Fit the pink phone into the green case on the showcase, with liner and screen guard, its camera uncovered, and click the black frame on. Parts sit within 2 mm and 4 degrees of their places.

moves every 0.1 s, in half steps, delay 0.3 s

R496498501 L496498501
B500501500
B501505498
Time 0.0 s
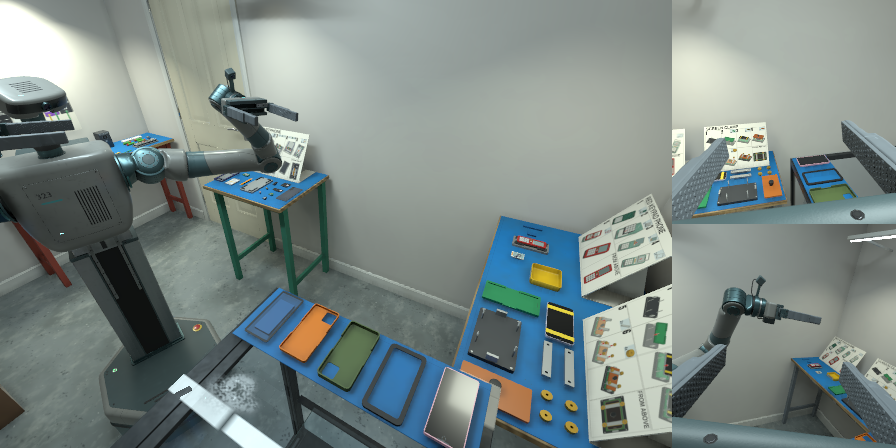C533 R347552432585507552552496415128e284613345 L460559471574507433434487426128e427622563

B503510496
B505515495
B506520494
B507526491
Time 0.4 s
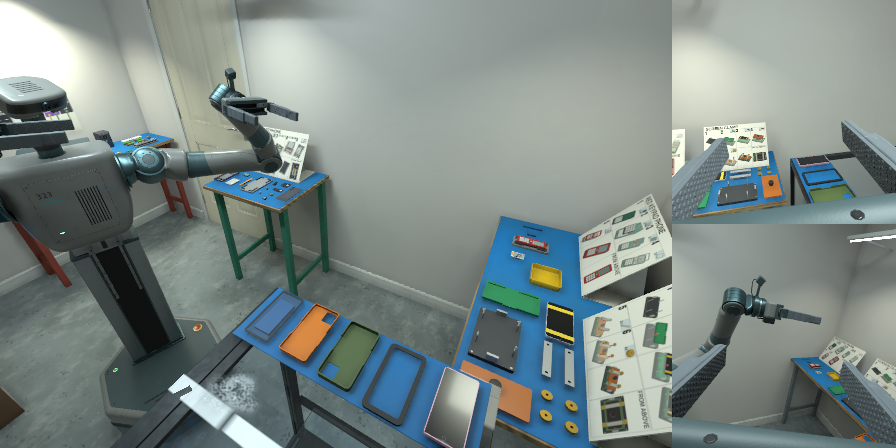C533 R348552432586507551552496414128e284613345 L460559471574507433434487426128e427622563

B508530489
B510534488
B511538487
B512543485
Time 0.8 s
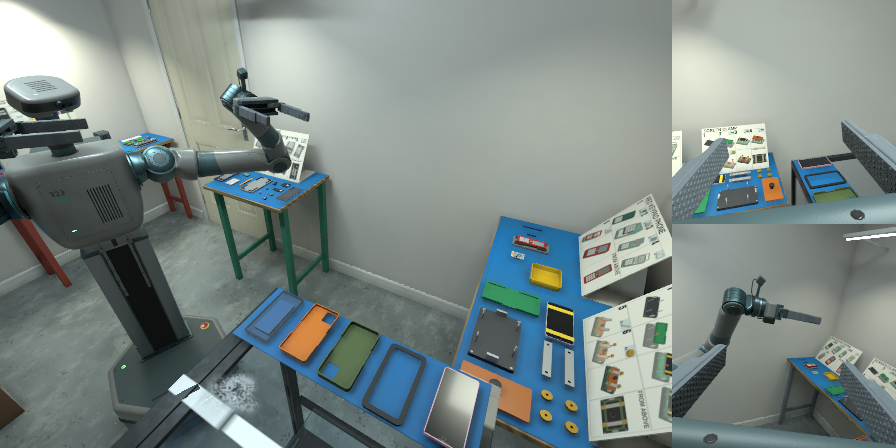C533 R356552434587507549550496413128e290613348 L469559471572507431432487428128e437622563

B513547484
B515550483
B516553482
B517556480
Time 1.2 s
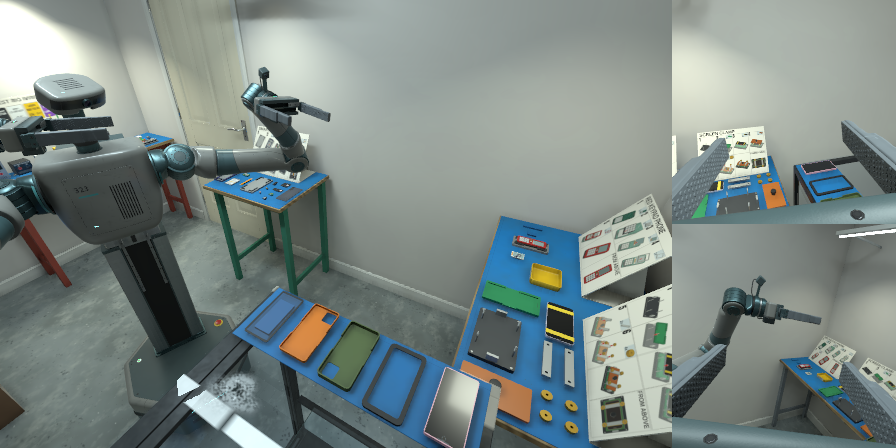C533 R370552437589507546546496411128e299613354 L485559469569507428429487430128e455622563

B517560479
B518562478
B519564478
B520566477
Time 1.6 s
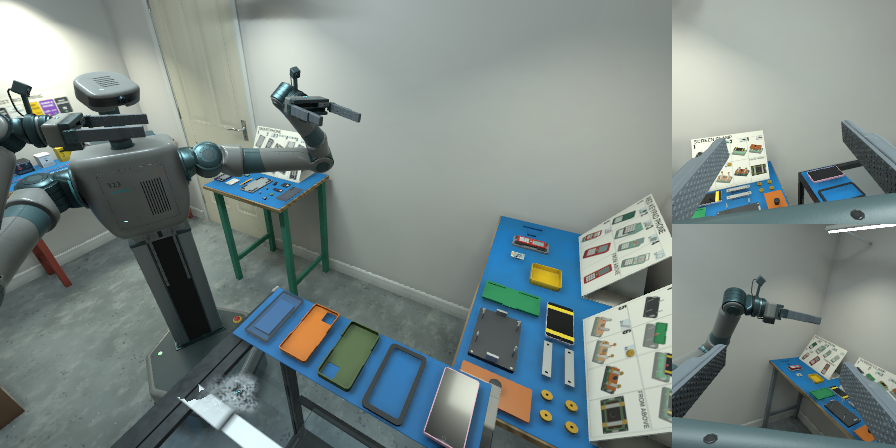C533 R390552441591507541541496409128e314613361 L506559466565507424426487435128e481622562

B520567477
B520568476
B520569476
B521570476
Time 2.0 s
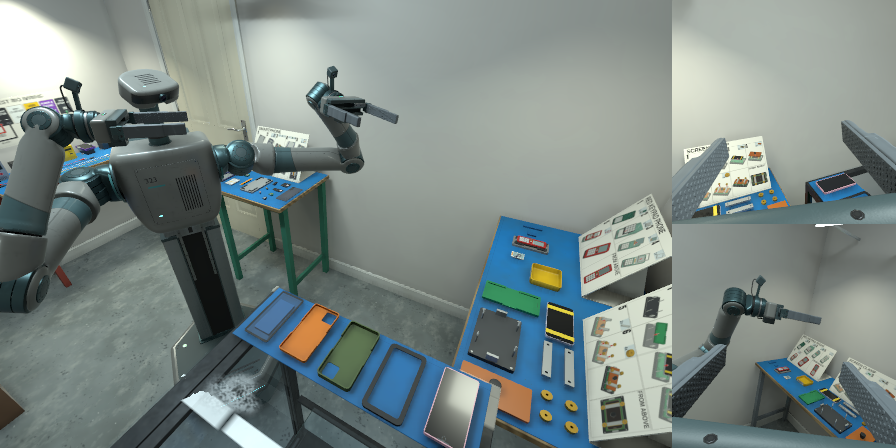C533 R413552444594507534535496406128e332613369 L531559461560507420421487440128e512622558

B521570476
B521569476
B520568476
B520567476
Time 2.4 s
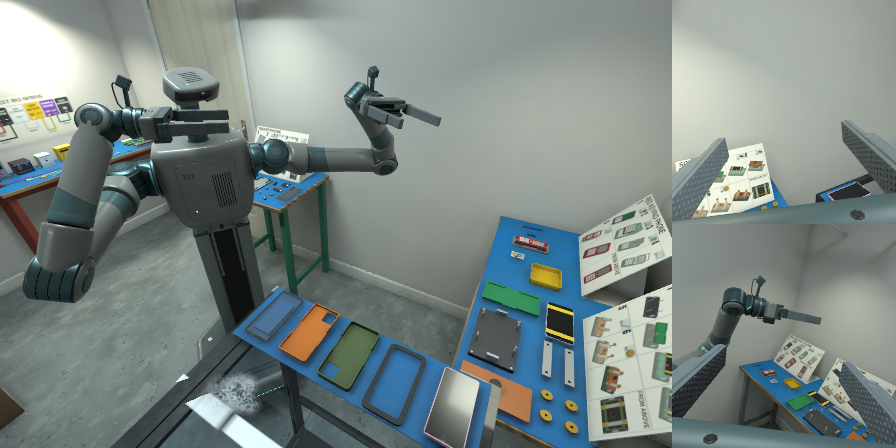C533 R442552445596507527527496404128e357613378 L561559453553507416417487446128e553622550

B519566477
B519565478
B518562478
B518560479
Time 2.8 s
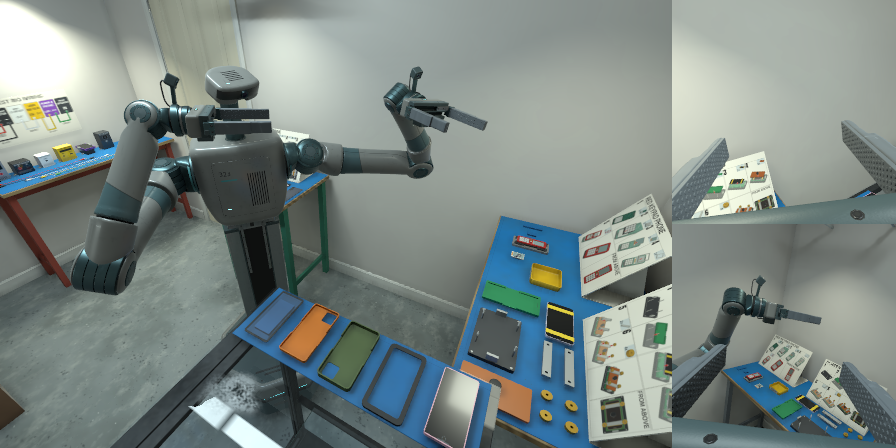C533 R463552444598507520521496402128e372613382 L582559444548507412413487452128e577622543

L494496500 B517557480
B516554481
B514550482
B513547484
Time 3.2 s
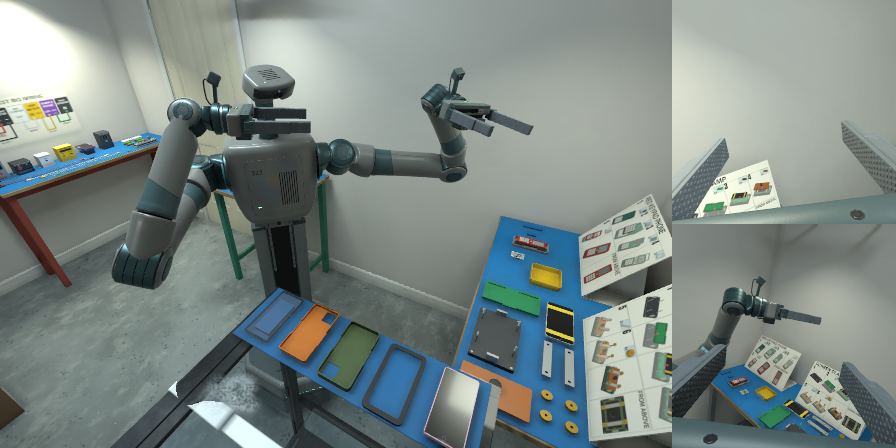C533 R486552442599507514515496401128e391613386 L605559435542507410411487457128e606622533

R494498503 B512543485
B512539487
B510534488
B509530490
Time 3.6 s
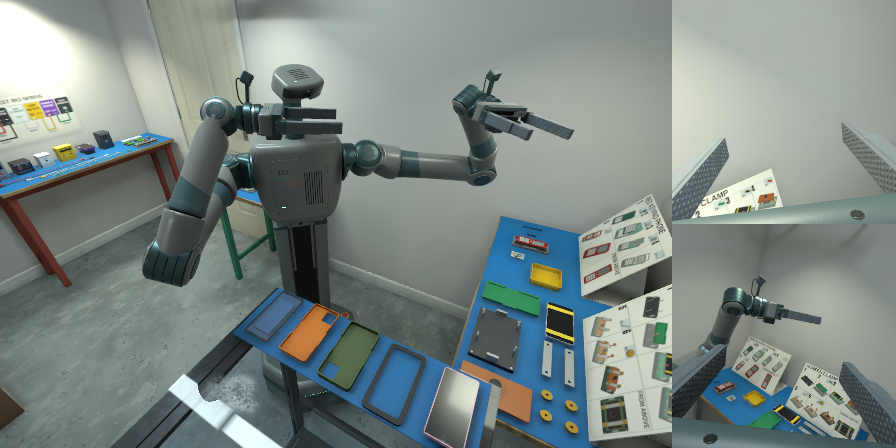C533 R503552440599507509509496401128e406613389 L622559426537507407408487462128e630622524

B507526491
B506521493
B504515494
B503510496
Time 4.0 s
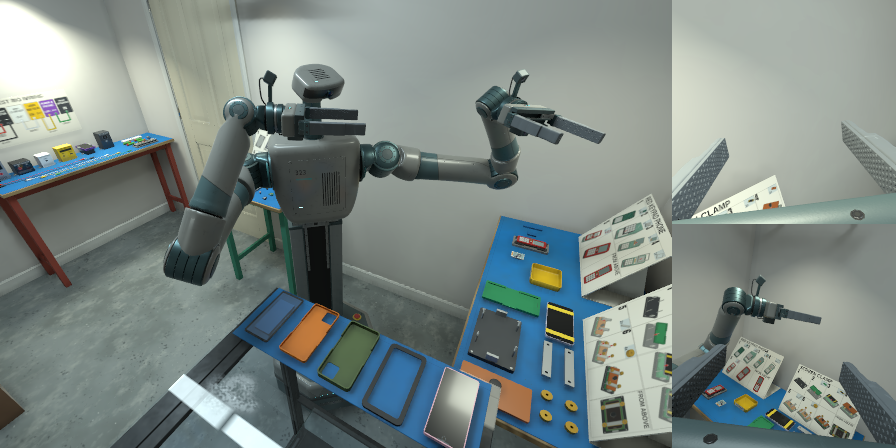C533 R515552437600507506506496400128e417613390 L633559419534507406407487465128e645622517

B501506498
hold
hold
hold
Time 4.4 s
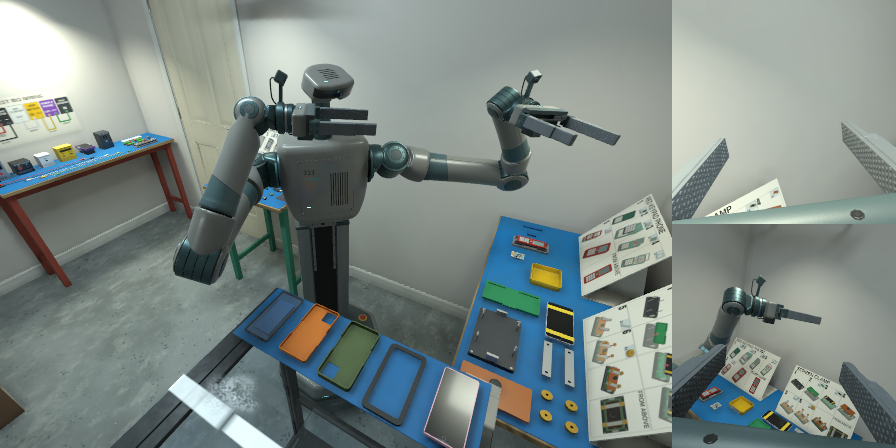C533 R520552436600507504504496400128e422613390 L638559416532507406407487467128e653622513

hold
hold
L496502490499500490500
L489506477497502475500
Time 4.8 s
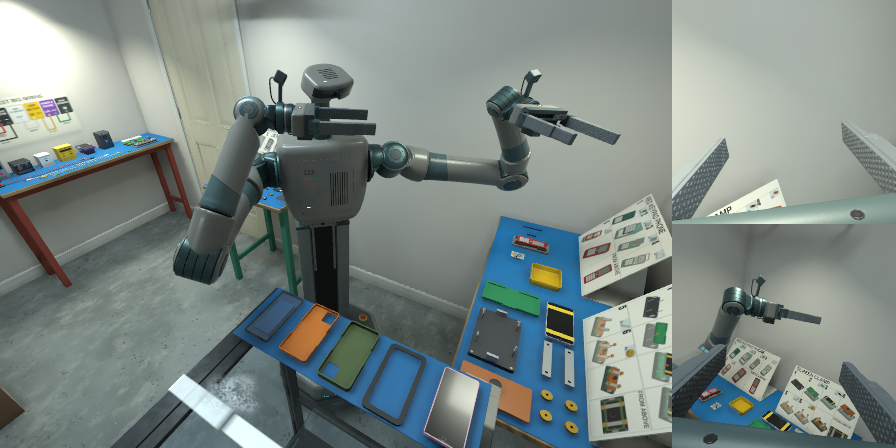C533 R520552436600507504504496400128e422613390 L638559416533507406407487467128e653622513

L480514452496504453500
L472520429492506435466
L456532402485512419500e475602466
L438540390478520409500e466624472
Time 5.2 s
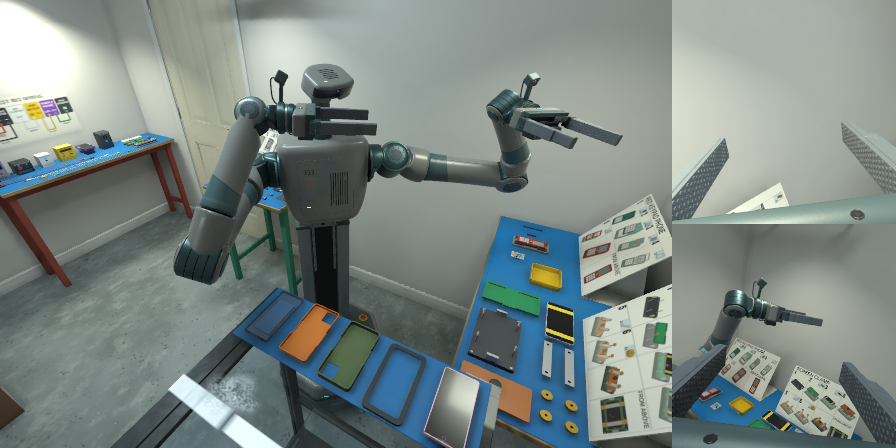C533 R520552436600507504504496400128e423613390 L637560414533504406406494467128e653623512

L422548391472530412500e460626483
L411552402469536421500e470590507
L400554413469544432500e490536527
L387560423470550442500e508484531
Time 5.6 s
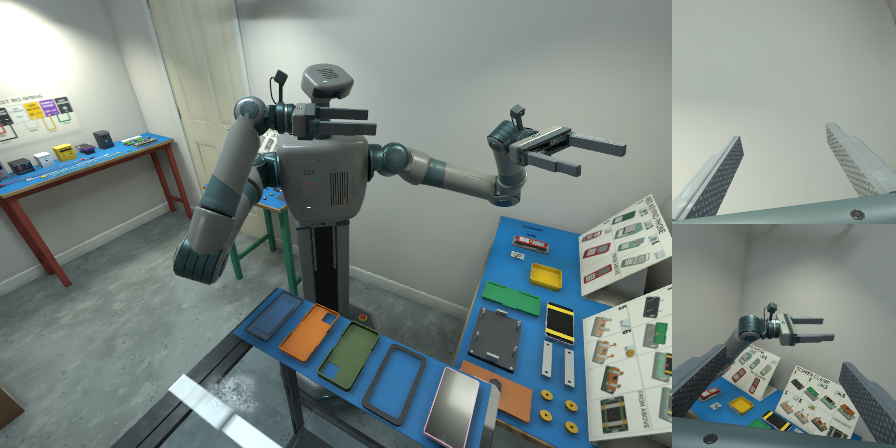C533 R520552436600507504504496400128e423613390 L631565398522484404409533473094e650636508

L379564432475556449500e520446517
L376570443482560456500
L376570452487560462500
L377570464494560466500e513436451
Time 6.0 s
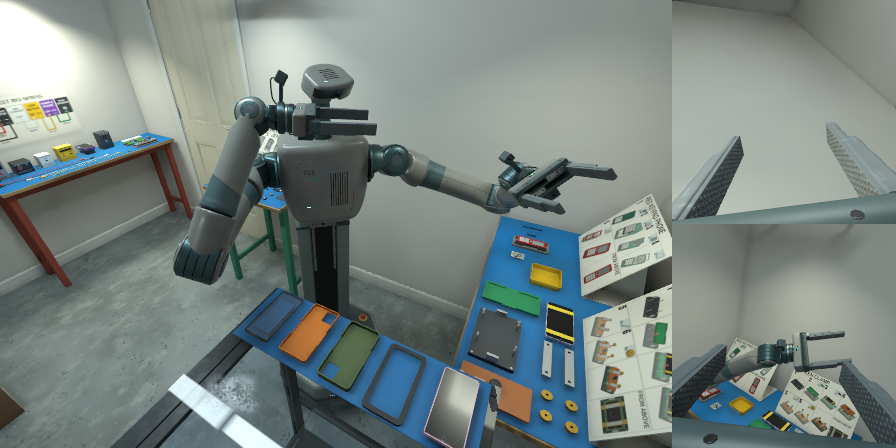C533 R520552436600507504504496400128e423612390 L615574383490465407423562485094e647646511

L377570473499562467500e506450435
L370574480504564465500e495470412
L359582483509568460500e482488388
L349588487513572456500e472490370
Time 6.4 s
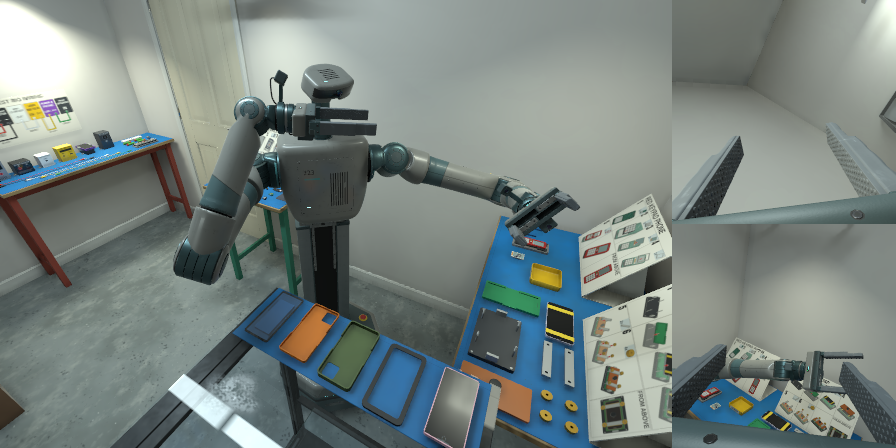C533 R520552436600507504504496400128e423613390 L592586374449464422438578505094e650635505

L343592493514574449500
L343592501514574443500
L344592508513574439500
L347592514511572435500
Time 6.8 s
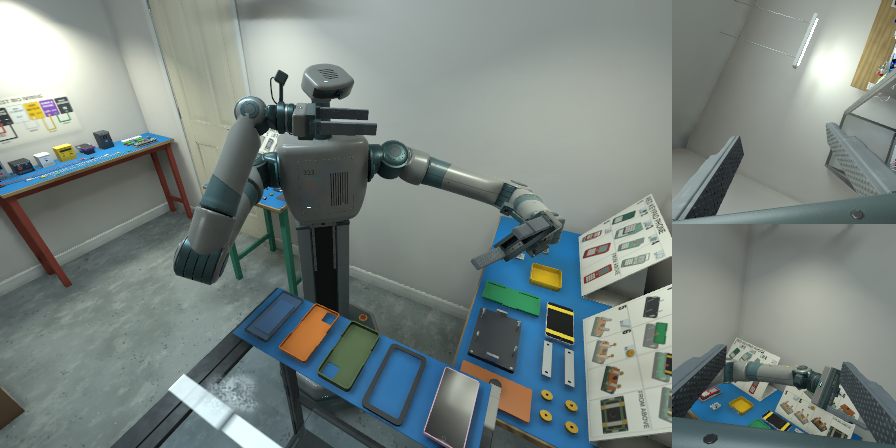C533 R521552436600507504504496400128e423612390 L572598371420479443459588526094e648633492

L350592519509570432500e413440333
L354592524503568429500e400428337
L359590525496566425500
L364588525490564422500
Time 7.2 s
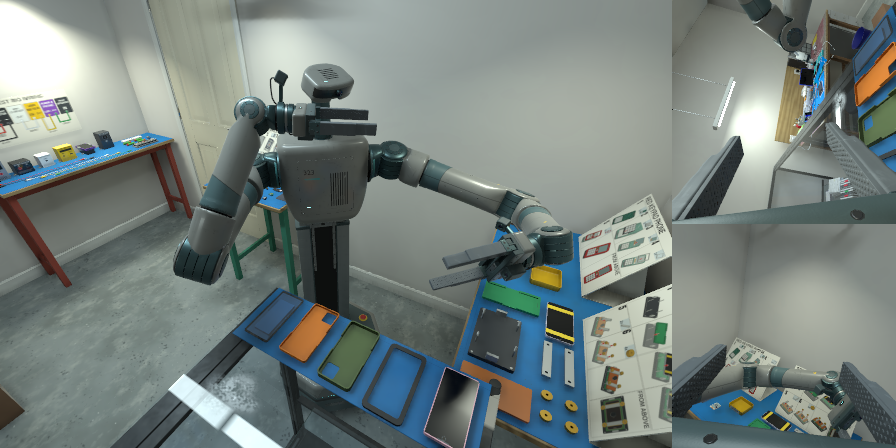C533 R520552436600507504504496400128e423612390 L544616372402517486510591540094e636626460

L367588525483562421500
L370586525478562421500
L373584525470560422500
L374580521462560422500e329416405
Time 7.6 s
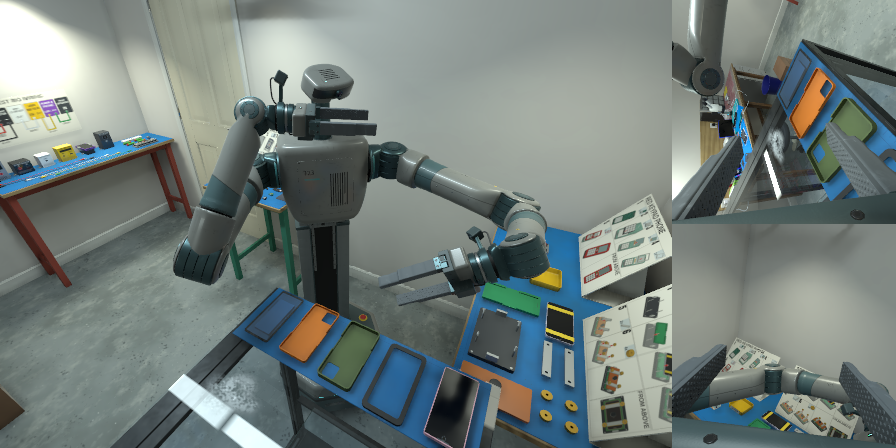C533 R520552436600507504504496400128e423612390 L524629375415551515553580527094e622617441

L377578518454558425500e325416420
L380572515448556431500
L388564512446552438500
L405552510452544449500
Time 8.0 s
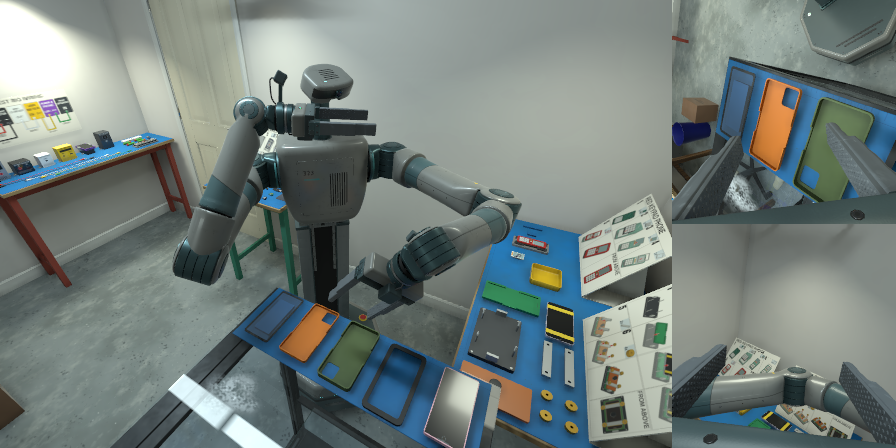C533 R520552436600507504504496400128e423612390 L503643379453584527586551491094e597604422

L428538507461534460500
L452526506473524473500
hold
hold
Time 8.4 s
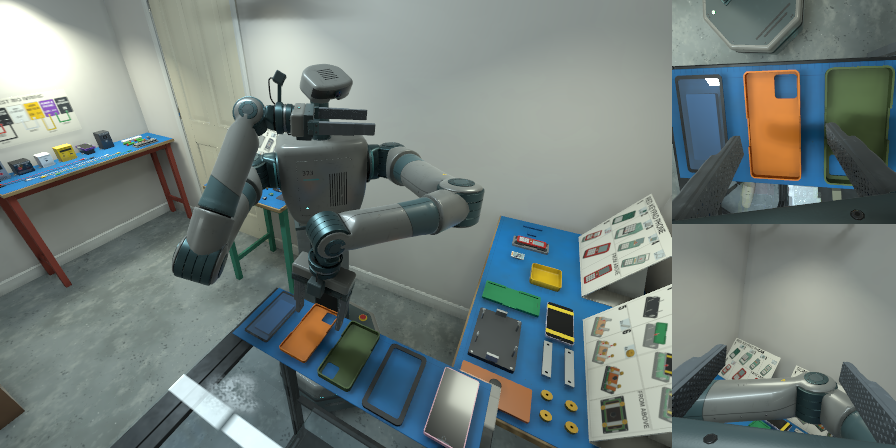C533 R520552436600507504504496400128e423612390 L486654380491599509589512457094e570593414

hold
hold
L500498503
hold
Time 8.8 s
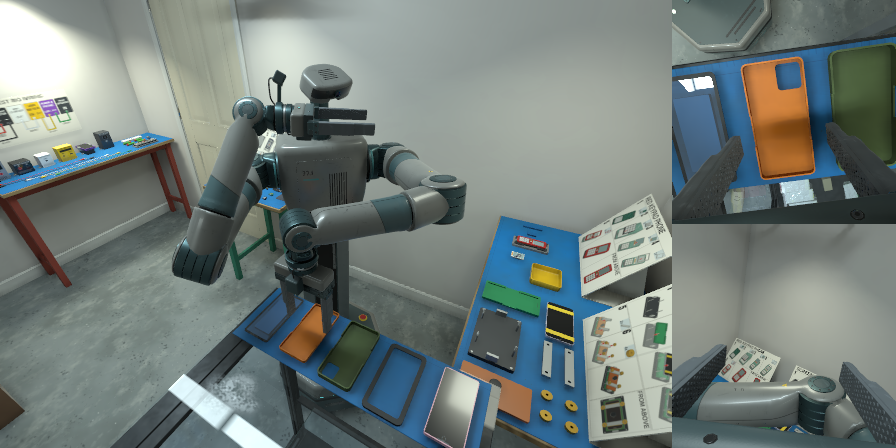C533 R520552436600507504504496400128e423612390 L481656381501600500586500449094e560589412

hold
hold
L501496504
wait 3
L501520507
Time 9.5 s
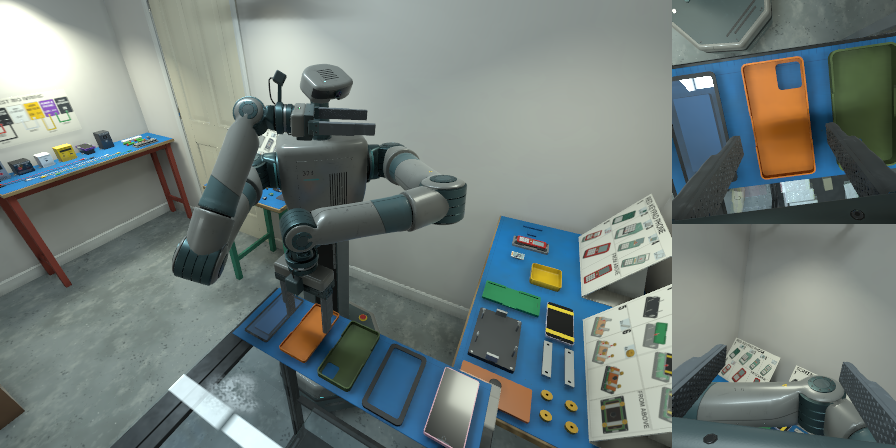C533 R520552436600507504504496400128e423612390 L481656381500600500586500449094e560590412

L500540508
L500558511499502501500
L499558510
L500548508
L501534504
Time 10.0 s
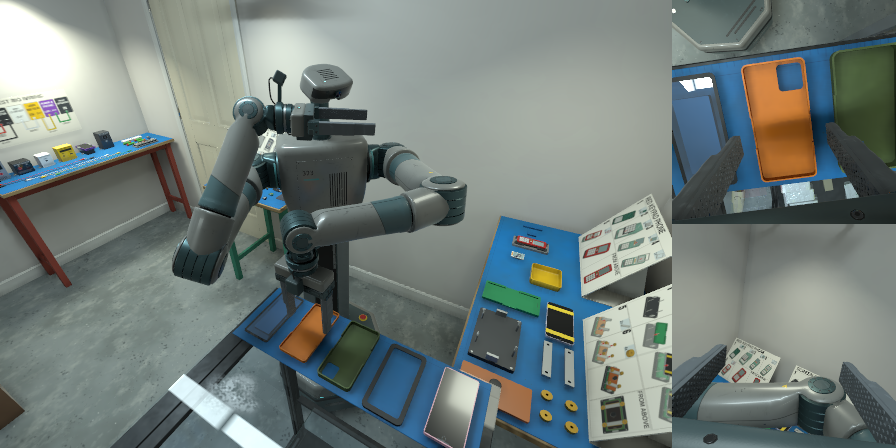C533 R520552436600507504504496400128e423612390 L481660381500600500586500449094e560592412

L501520504
hold
hold
hold
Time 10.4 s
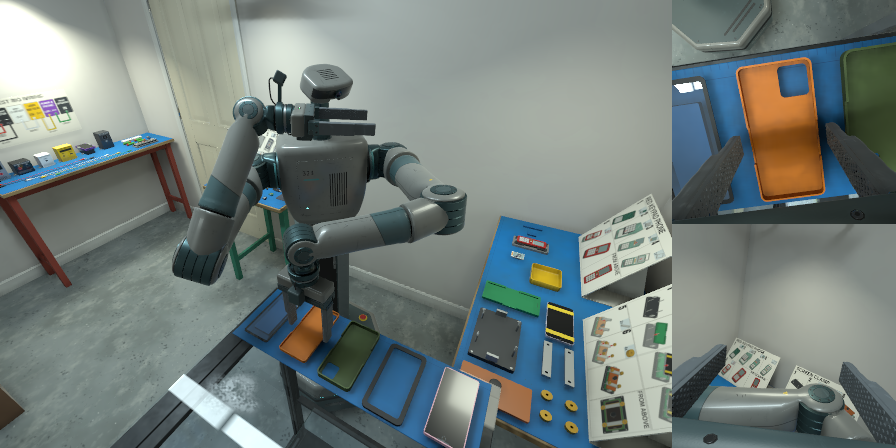C533 R520552436600507504504496400128e423612390 L481667382500600500586500448094e561596411

hold
L501498501500500500481
hold
hold
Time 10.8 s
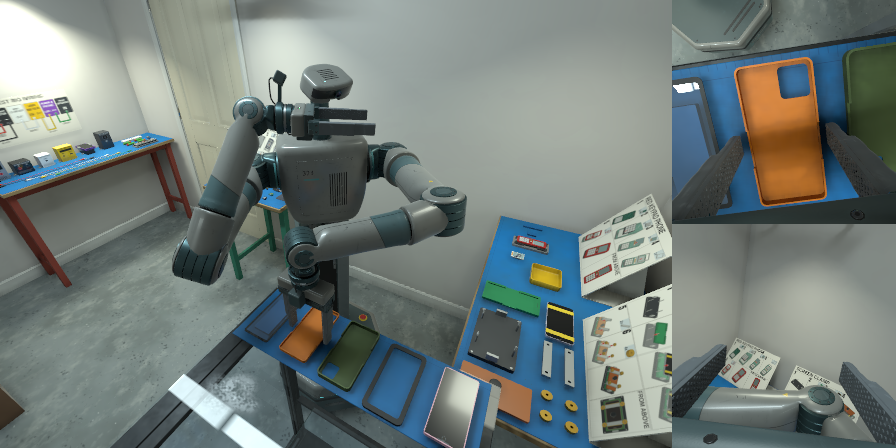C533 R520552436600507504504496400128e423612390 L481669382500600500586500448094e561597411

hold
L500490503
L500476503
L501460501499490499500
L501448501499476499500
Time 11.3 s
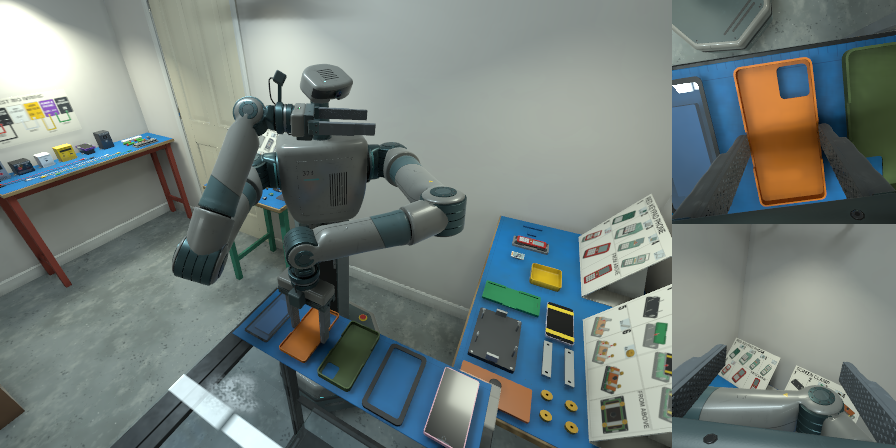C533 R520552436600507504504496400128e423612390 L481669382500600500586500448078e561597411

L503450500500450500500
L501466499500424500500e496470504
L504480496500402500500
L504492496500392500500
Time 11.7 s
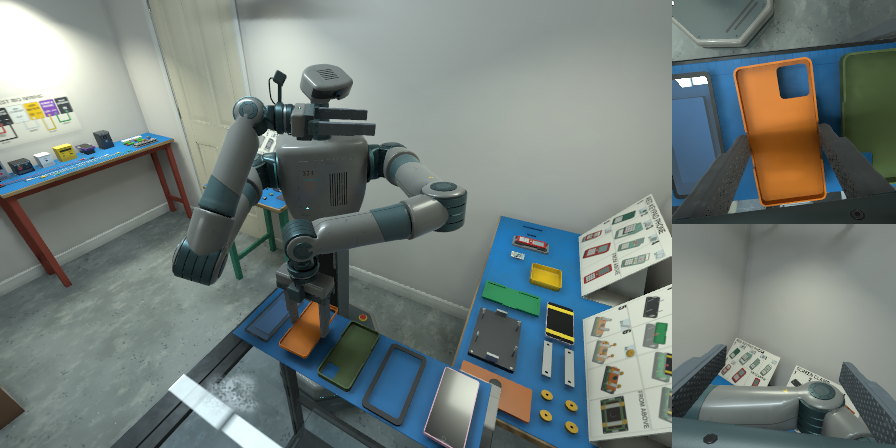C533 R520552436600507504504496400128e423612390 L481663382500600499589500455078e560594412

L504494496500388500500
L504494493500386500500
L503494494500386500500
L503494494500386500500
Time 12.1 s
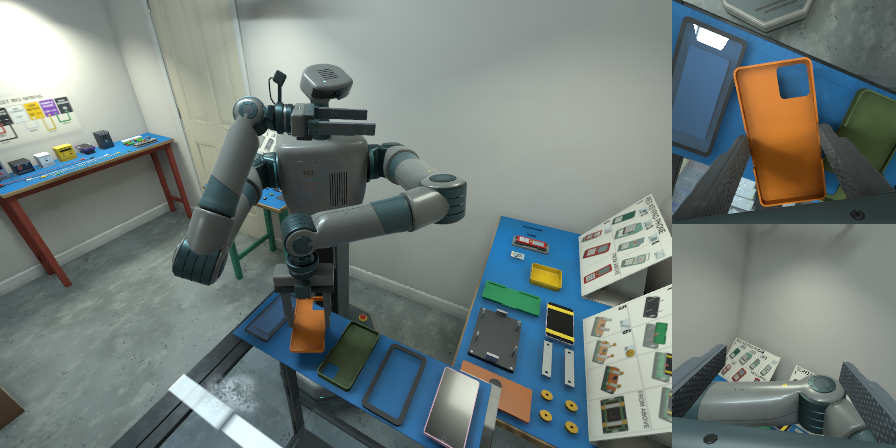C533 R520552436600507504504496400128e423612390 L481660381501600500600499507078e560589412

L504496496499386501500
L506496494499386501500e494480503
L506494494500386500500
L504494496500386500500
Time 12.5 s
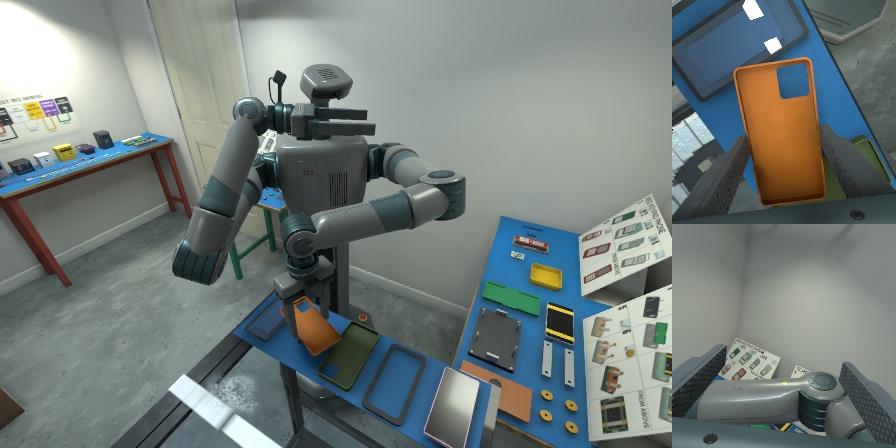C533 R520552436600507504504496400128e423612390 L481659380501600500576499565078e559587413

L504494496500386500500
L503494494500386500500
L504494493500386500500
L504496496500384500500
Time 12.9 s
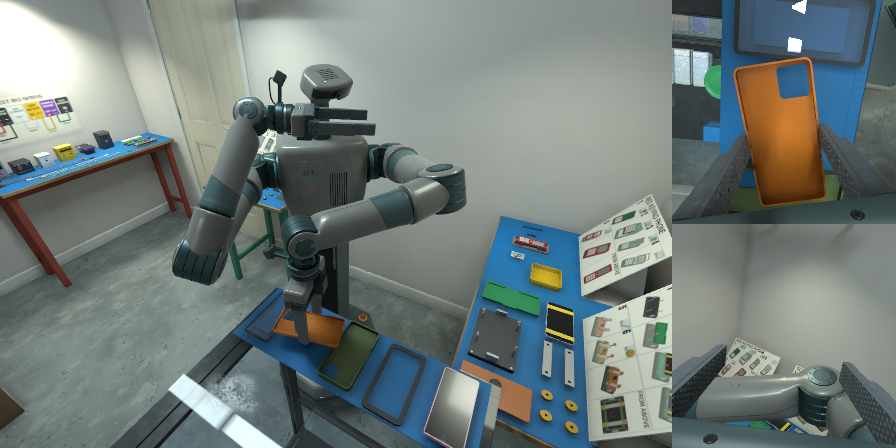C533 R520552436600507504504496400128e423612390 L482659378501600501521499598078e559583413

L504494496499388499500
L504494496499394499500
L503494497500408500500
L503496497500424500500e493484504
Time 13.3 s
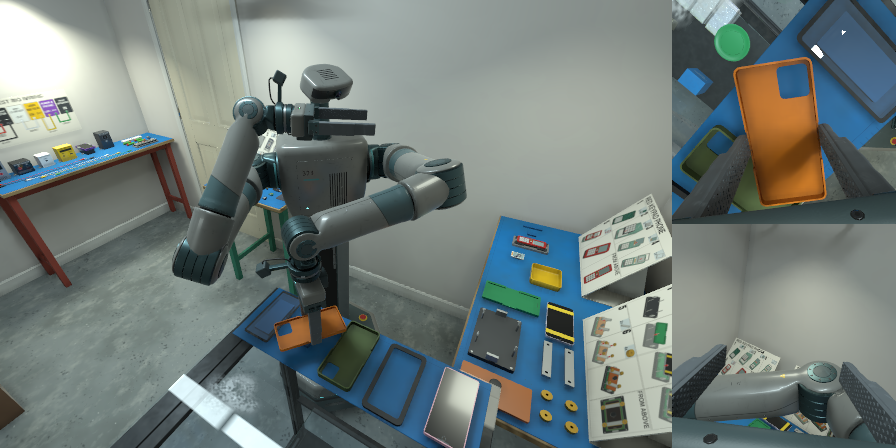C533 R520552436600507504504496400128e423612390 L482658377500600501458499591078e558580414

L503498497500448500500
L503496500500470500500
L501498501
hold
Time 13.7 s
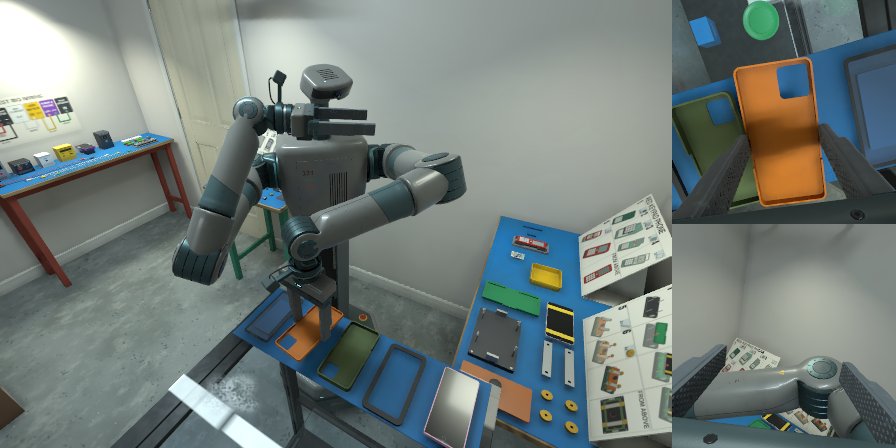C533 R520552436600507504504496400128e423612390 L483658376500600501419499559078e557577415

hold
hold
L518502499
L535504493501500501500
L561510485504500504500
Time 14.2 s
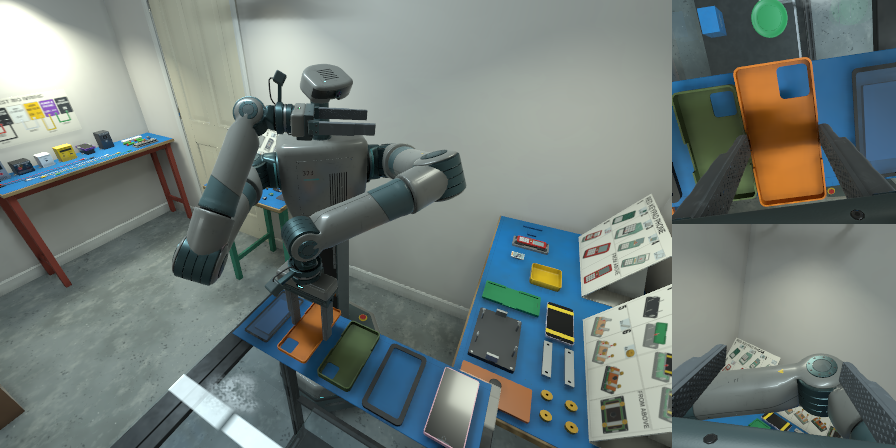C533 R520552436600507504504496400128e423612390 L483658376500600501414499551078e557576415

L578512479507500504500
L585516478508500506500
L582514478507500504500
L571516480506500503500
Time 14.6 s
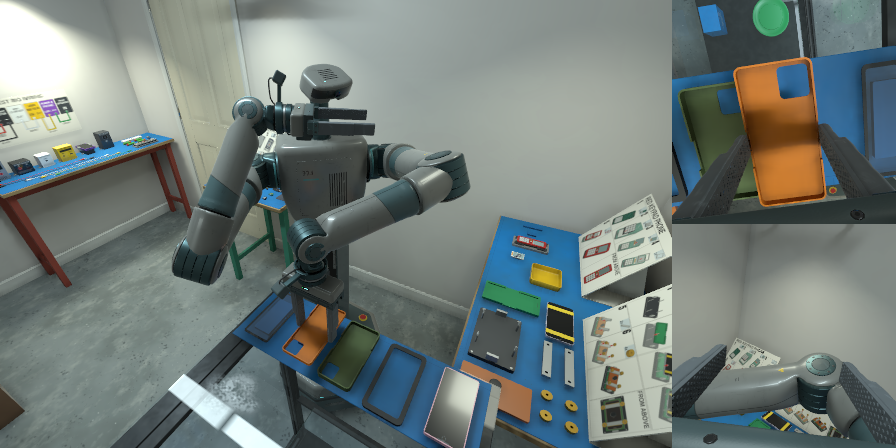C533 R520552436600507504504496400128e423612390 L487658375499600502414498551078e561577415

L558516485504500501500
L541516490
L528516494
L516516499
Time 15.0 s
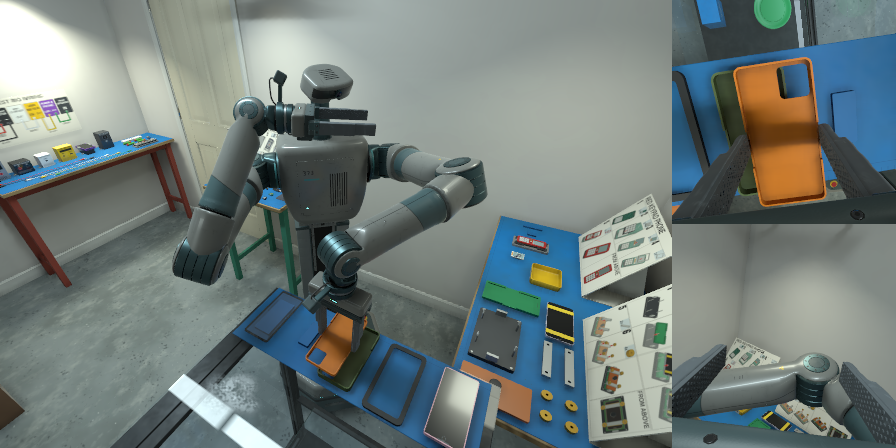C533 R520552436600507504504496400128e423612390 L500661370496600506414494551078e571581416

L506516500
L501514501
L499512501
L499506499
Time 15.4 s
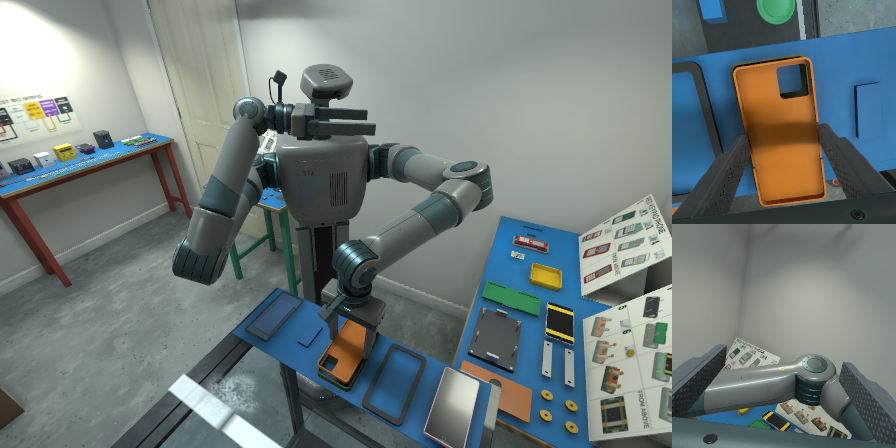C533 R520552436600507504504496400128e423612390 L506664369496600508414493551078e574584416

L497504497499500501500
L499502496494500503500
L499504499493500504500
L503502500
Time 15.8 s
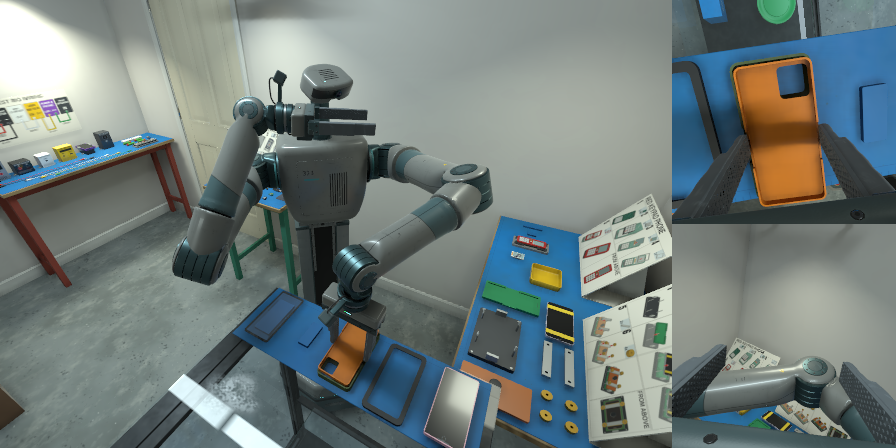C533 R520552436600507504504496400128e423612390 L506667368496600508414493551078e574585416

L506502500496500501500
L507502501496500499500
L504504501494500494500
L503504503496500493500
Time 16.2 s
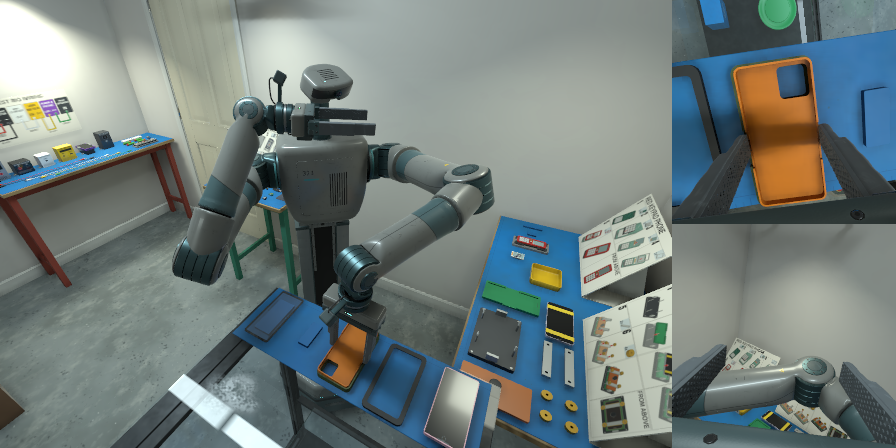C533 R520552436600507504504496400128e423612390 L506667368495600505414493551078e576585416

L501504504496500493500
L500506506497500494500
L497506506497500494500
hold
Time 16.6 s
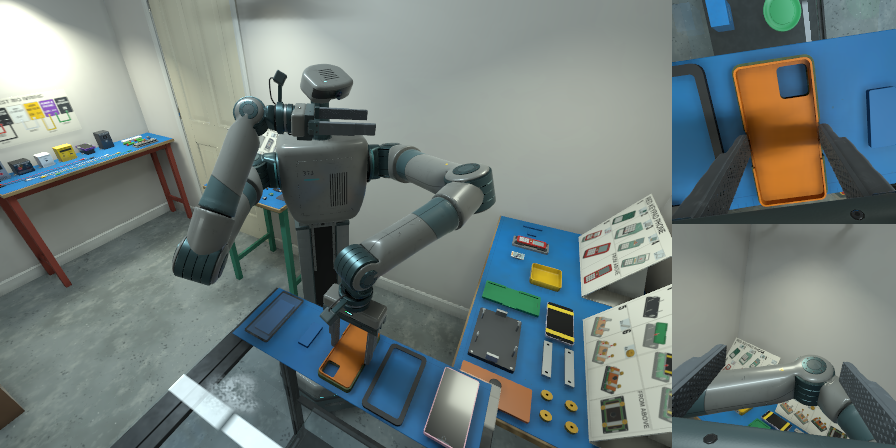C533 R520552436600507504504496400128e423612390 L506668367497600502414496551078e575585416

hold
hold
hold
L500500503499500501516
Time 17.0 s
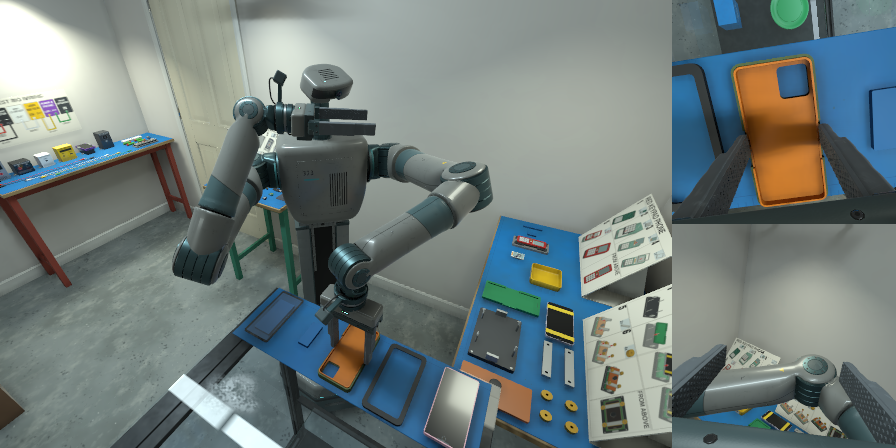C533 R520552436600507504504496400128e423612390 L506669368501600501414500552078e574584416

hold
hold
hold
hold
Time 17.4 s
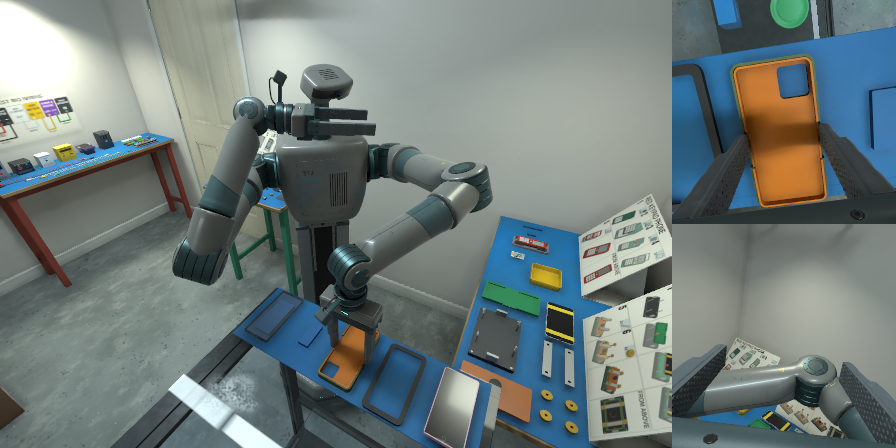C533 R520552436600507504504496400128e423612390 L506669368500600501414500552094e574584416

L500498503
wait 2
L500484503
L504468501
L521458493494500503500
L542456483487500507496
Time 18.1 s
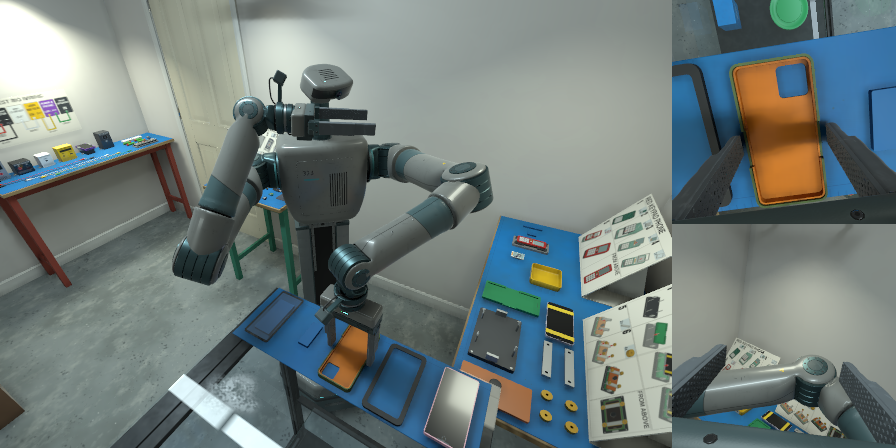C533 R520552436600507504504496400128e423612390 L506669368500600500414500552094e574584416

L572466468476500515500
L596474458467500521500e623496550
L613482449462500524500
L622484447458500525500
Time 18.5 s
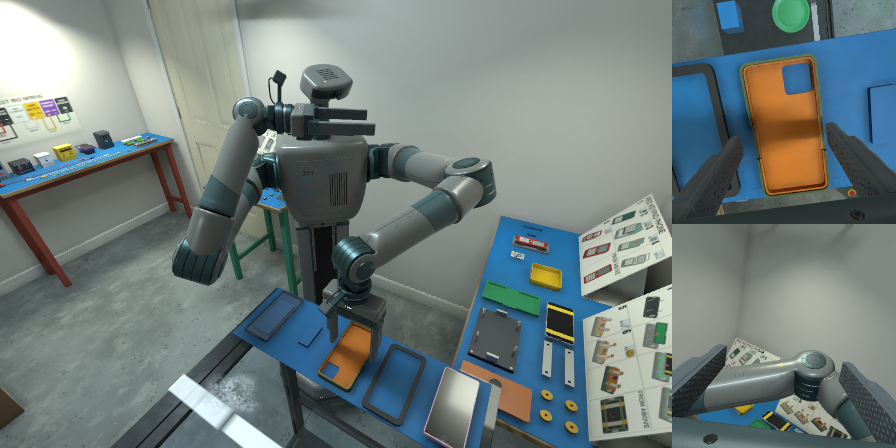C533 R520552436600507504504496400128e423612390 L508664367499600498414500552092e577581418

L623484445458500525500
L625484444458500525500
L623482442458500525500
L622482444458500525500
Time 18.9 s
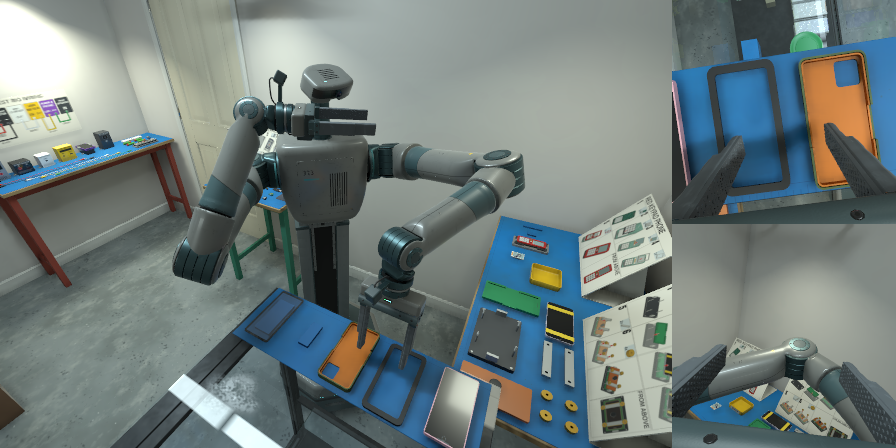C533 R520552436600507504504496400128e423612390 L525661358487597478414500552090e599581427

L618482448459500524500e595558581
L608482452462500521500e579550577
L588486463469500517500
L565488472476500513500
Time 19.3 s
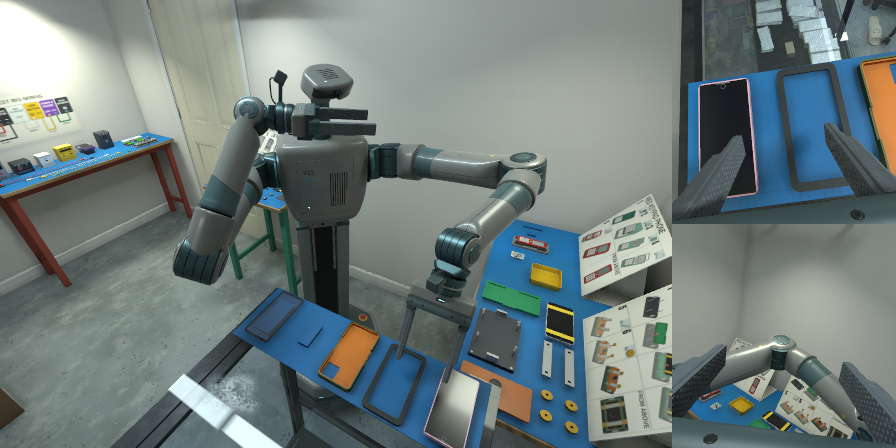C533 R520552436600507504504496400128e423612390 L545658349473586457415499552090e620589441

L538492485486498508500
hold
L504496499
hold
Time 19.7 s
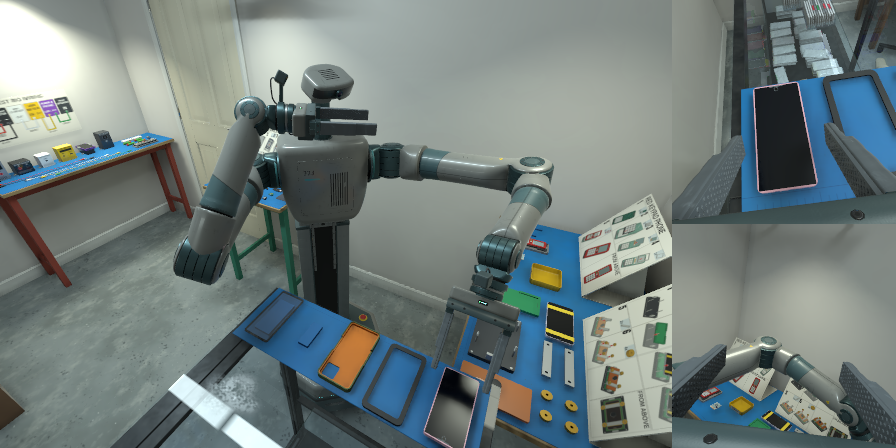C533 R521552436600507504504496400128e423612390 L561656342464573442415500552090e631597452

hold
hold
hold
hold
L493496501
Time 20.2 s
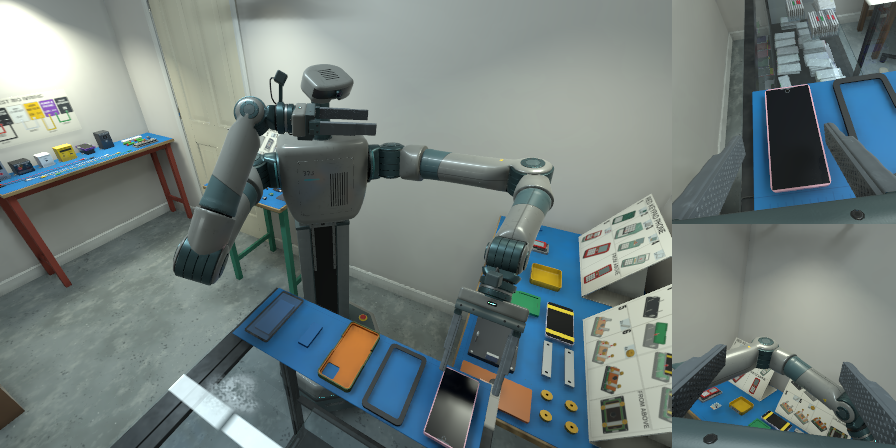C533 R520552436600507504504496400128e423612390 L564656341463571439414500551090e633598454

hold
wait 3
L489510494
L479524487
L469536480
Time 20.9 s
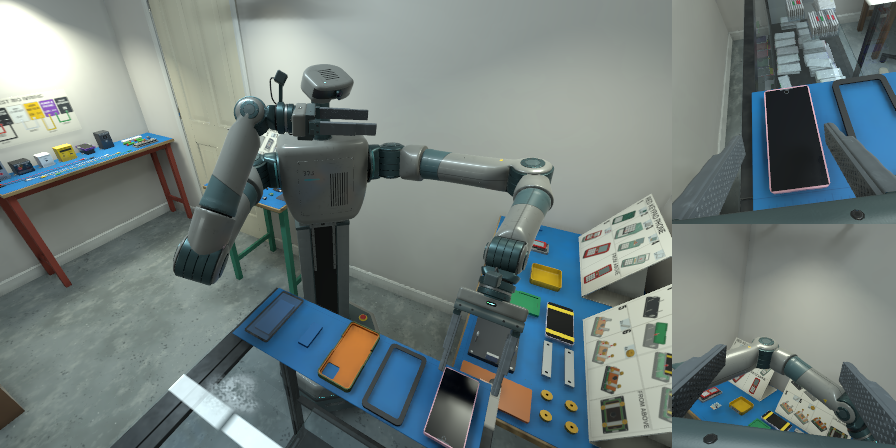C533 R520552436600507504504496400128e423612390 L563656340463571439414500551090e633598454

L465540476
L468538476
L475532477
L480524483
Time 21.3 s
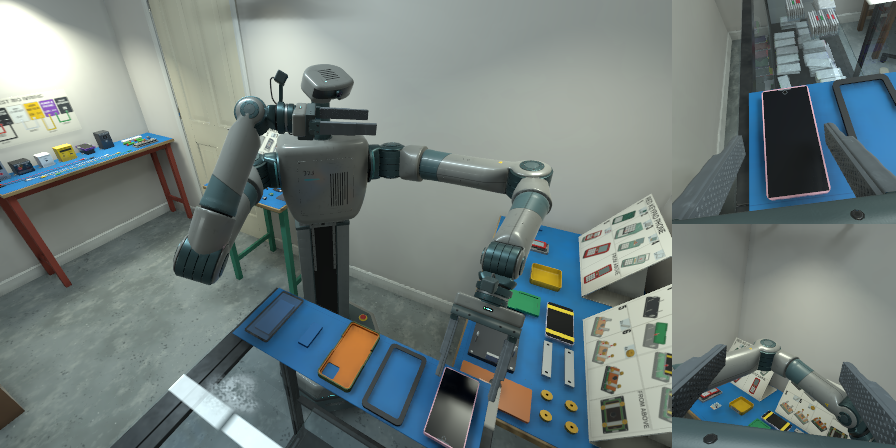C533 R520552436600507504504496400128e423612390 L561659339463571439414500551090e631599451

L489516489
hold
L496502499
hold
